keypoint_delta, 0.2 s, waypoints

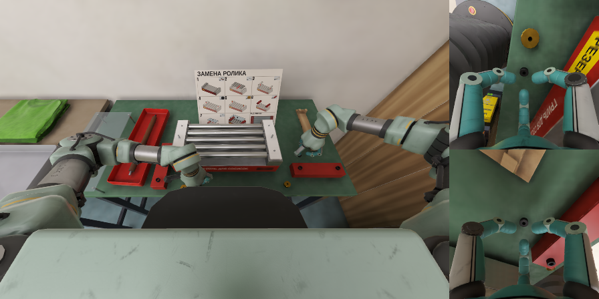R 378 625 381, 0 100 0, 0 0 -100, 29, tips 0 -23 133, 19 11 133, -20 11 132. L -118 623 220, 0 100 0, -70 0 71, 29, tips 0 23 133, 20 -12 132, -19 -11 133. Base. Head 0 57. Camera 659, 0 84 54, 100 0 0

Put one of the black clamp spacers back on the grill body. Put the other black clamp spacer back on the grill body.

R500500500500500496500500505t500500500i501500500m500500500 L500501500496500504503500498t500500500i500500500m500500500 B500500500 E500500
